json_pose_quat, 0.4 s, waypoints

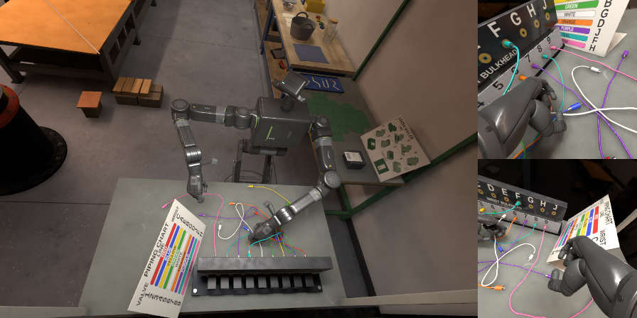R 404 -401 1054, 6 35 -93, 98 -17 0, 14, tips 18 27 106, 17 68 107, 7 43 74, -10 40 66, -21 40 59. L 528 -137 893, -23 -28 -93, -78 63 1, 15, tips 17 -26 107, 17 -68 107, 6 -43 75, -10 -40 66, -22 -39 60. Base. Camera 866 -398 2057, -56 14 -81, 3 99 15
{"right": {"position": [0.404, -0.401, 1.054], "rotation": [0.117, -0.754, -0.631, -0.140], "gripper": 0.014, "thumb": [0.018, 0.027, 0.106], "index": [0.017, 0.068, 0.107], "middle": [0.007, 0.043, 0.074], "ring": [-0.010, 0.040, 0.066], "little": [-0.021, 0.040, 0.059]}, "left": {"position": [0.528, -0.137, 0.893], "rotation": [0.165, 0.425, -0.887, 0.076], "gripper": 0.015, "thumb": [0.017, -0.026, 0.107], "index": [0.017, -0.068, 0.107], "middle": [0.006, -0.043, 0.075], "ring": [-0.010, -0.040, 0.066], "little": [-0.022, -0.039, 0.060]}, "base": [0.000, 0.000, 0.000]}

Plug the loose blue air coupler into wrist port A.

{"right": {"position": [0.404, -0.401, 1.053], "rotation": [0.116, -0.753, -0.632, -0.140], "ring": [-0.010, 0.041, 0.066]}, "left": {"position": [0.522, -0.145, 0.885], "middle": [0.006, -0.044, 0.075], "little": [-0.021, -0.039, 0.060]}}
